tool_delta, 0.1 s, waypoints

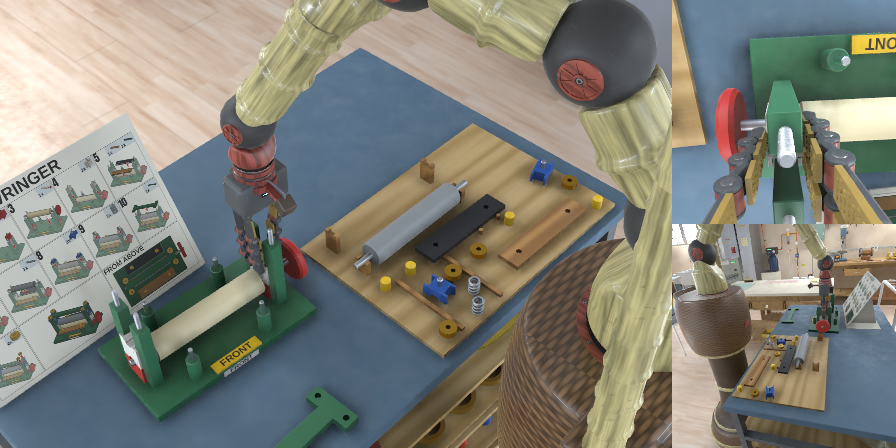R -163 1143 1058, -1 100 -1, -75 -2 -66, 29. Base. Camera 2110, -3 71 70, 100 4 0

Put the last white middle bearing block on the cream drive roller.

R501500501500500500523 B500500500
